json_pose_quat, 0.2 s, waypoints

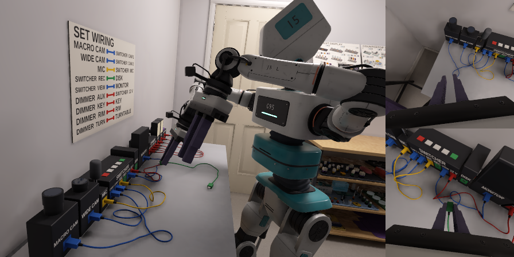R 539 -151 80, 42 0 -91, -1 -100 0, 19. L 572 255 261, 38 4 -93, 10 -99 0, 21. Base. Camera 742 784 468, -32 -92 -23, -95 30 9
{"right": {"position": [0.539, -0.151, 0.080], "rotation": [0.000, 0.977, -0.006, 0.215], "gripper": 0.019}, "left": {"position": [0.572, 0.255, 0.261], "rotation": [0.010, -0.980, -0.050, -0.192], "gripper": 0.021}, "base": [0.000, 0.000, 0.000]}

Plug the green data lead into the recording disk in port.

{"right": {"position": [0.567, -0.160, 0.078], "rotation": [0.029, 0.966, -0.142, 0.215], "gripper": 0.000}}
